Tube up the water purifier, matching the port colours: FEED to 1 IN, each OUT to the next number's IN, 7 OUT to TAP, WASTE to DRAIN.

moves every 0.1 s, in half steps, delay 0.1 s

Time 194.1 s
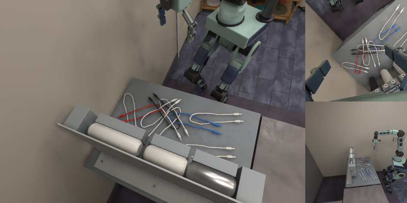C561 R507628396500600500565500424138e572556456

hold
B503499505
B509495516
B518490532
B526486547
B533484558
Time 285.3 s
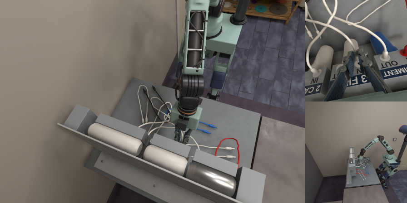C561 R504682301486593466592500461013e528575401

R492502485
R494500485
R494498487
R494500487
hold
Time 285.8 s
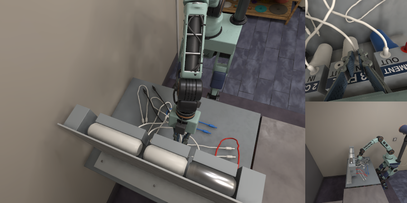C561 R503682298486593466592500461013e527577398

hold
R492500487
R489500479
R488500474
R485500472
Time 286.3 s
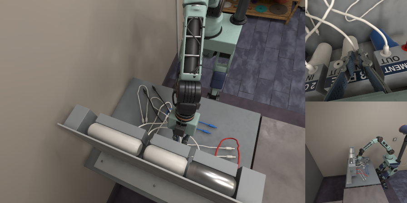C561 R502683296487594467592500461013e526579397

R482500462
R479500457
R479500457
R483500466
R488500478489500506500
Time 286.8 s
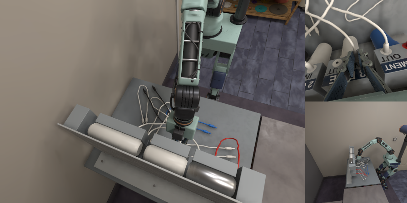C561 R501683295488595471592500460013e525583394

R494500489
R498500498
R501500504
R498500502
R498500498500500500513
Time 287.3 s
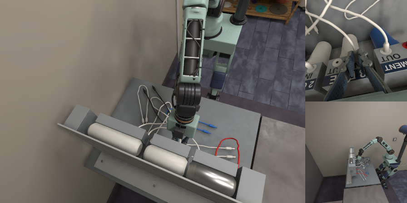C561 R501683295486593466592500460013e527579396

R497500496
hold
hold
hold
hold
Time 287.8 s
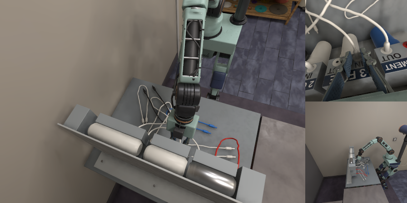C561 R501683295486593466592500460026e526580396

R502476514
R506456536
R501464573498496500500
R492492603498490500500
R483516614498488500500
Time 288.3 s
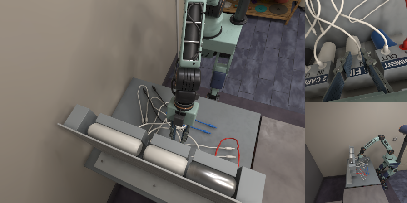C561 R501676306486593465593500463026e528573404

R481532614498486500500
R475544611498484500500
R466548607498484500500
R455550600496482501500
R443554592496482501500
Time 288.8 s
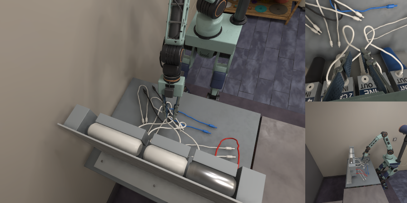C561 R494686336490591460597500476026e524564424

R427556578496482501500
R415558566496484501500
R409564553496486501500
R411570538496486501500
R424574520496490501500
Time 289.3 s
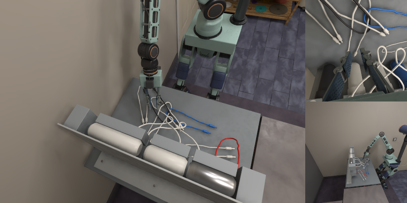C561 R473702354497589455600500492026e500572439

R438576508498494500500
R459564496500496502500
R474548492
R491524493
R498508498
